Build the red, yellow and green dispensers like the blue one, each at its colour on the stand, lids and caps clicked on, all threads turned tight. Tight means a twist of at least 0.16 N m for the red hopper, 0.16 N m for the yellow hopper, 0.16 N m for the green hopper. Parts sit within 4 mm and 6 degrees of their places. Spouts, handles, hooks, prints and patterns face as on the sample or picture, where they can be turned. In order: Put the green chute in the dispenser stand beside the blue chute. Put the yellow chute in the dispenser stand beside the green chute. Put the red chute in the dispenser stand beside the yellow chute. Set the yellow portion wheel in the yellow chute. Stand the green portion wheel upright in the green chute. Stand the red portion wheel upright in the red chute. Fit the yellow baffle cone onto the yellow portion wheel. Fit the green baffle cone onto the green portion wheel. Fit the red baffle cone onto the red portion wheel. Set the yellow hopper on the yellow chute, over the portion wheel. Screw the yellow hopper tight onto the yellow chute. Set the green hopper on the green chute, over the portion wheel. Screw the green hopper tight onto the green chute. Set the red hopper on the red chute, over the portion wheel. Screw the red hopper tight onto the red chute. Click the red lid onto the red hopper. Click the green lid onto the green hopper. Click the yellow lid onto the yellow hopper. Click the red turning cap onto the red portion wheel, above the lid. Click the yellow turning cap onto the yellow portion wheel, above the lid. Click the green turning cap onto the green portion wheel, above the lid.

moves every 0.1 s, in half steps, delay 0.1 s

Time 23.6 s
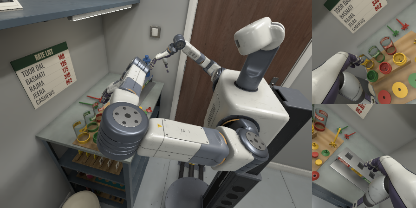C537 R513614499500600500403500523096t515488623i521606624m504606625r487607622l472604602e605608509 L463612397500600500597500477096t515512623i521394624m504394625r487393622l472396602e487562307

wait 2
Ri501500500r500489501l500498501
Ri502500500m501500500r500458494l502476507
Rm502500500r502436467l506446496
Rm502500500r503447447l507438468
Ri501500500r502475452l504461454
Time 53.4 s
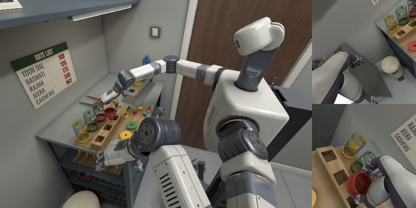C537 R444646426499600500404499473052t515513624i525579626m506580626r490542556l478542551e532595485 L483611316500600500597500477096t515512623i521394624m504394625r487393622l472396602e541584237

R526458598
R527460596502502499500
R526466598502504499500
R527472603500504500500
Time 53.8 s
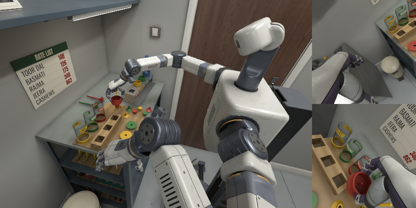C537 R449638446499600501403499476052t515513624i525579626m506580626r490542556l478542551e544591496 L483611316500600500597500477096t515512623i521394624m504394625r487393622l472396602e541584237

R528484604
R529492606500502500500t504530494i497485497m499483495r499501499e558492535
R528502604501504502500
R528506607501504502500
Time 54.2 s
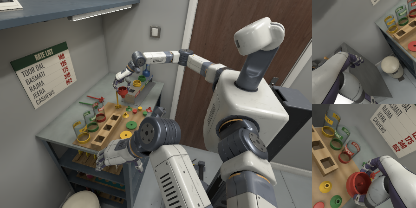C537 R455636468498600501403498478052t516512624i524579625m505580626r490543556l478542551e556590504 L483611316500600500597500477096t515512623i521394624m504394625r487393622l472396602e541584237

R528512604502504499500
R526512606
R526512601500504500500
R524514588
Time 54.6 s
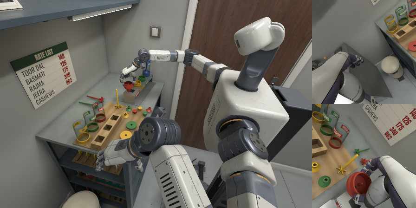C537 R461638490498600501402499480052t516512624i523579625m505580626r490543556l478542551e566592508 L483611316500600500597500477096t515512623i521394624m504394625r487393622l472396602e541584237

R516520555501502502500
R508526526
R502520506t501530494m501483495
hold
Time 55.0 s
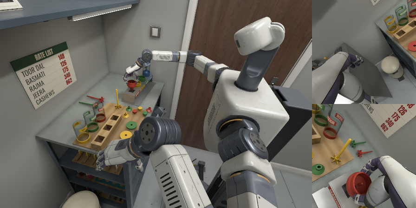C537 R463642498498600501402498481052t516512624i523579625m505580626r490543556l478542551e569594509 L483611316500600500597500477096t515512623i521394624m504394625r487393622l472396602e541584237

hold
R500500500
R500502500
R500512500502500499500e497496499
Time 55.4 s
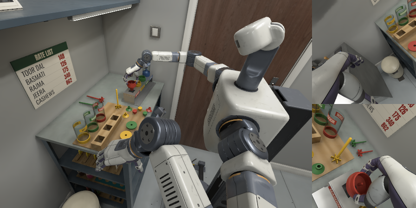C537 R463643498498600502402498481052t515512624i523579625m506580626r490543556l478542551e569594509 L483611316500600500597500477096t515512623i521394624m504394625r487393622l472396602e541584237

R500526500504500499500e497498499
R498534501
R500536500
R500534500
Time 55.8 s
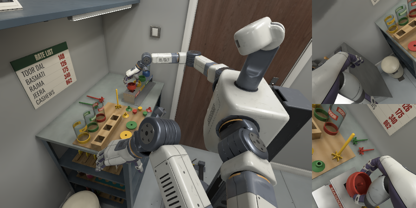C537 R463649498498600504402499481052t515512624i523579625m506580626r490543556l478542551e569594508 L483611316500600500597500477096t515512623i521394624m504394625r487393622l472396602e541584237

R500528500
R500524500t501530494
R500520500
R500514500
